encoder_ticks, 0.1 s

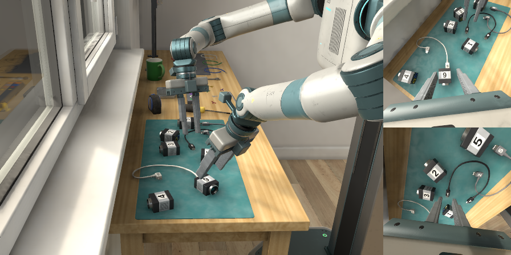R joints 65 27 -81 103 -100 76 144, 532 -5 64, -11 33 -94, -95 -31 0, 31. L joints 88 63 -121 130 51 -39 -149, 492 234 63, 31 -38 -87, -78 -63 0, 62. Torso joints 750. Base. Camera 605 1150 611, -6 -91 -42, -100 5 3
2793,2359,1132,3223,910,2911,3692,31,3052,2767,666,3526,2624,1603,353,62,750,0,0,2048

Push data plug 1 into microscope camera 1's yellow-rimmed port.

2791,2358,1129,3221,904,2911,3692,31,2967,2659,771,3608,2481,1370,721,62,750,0,0,2048
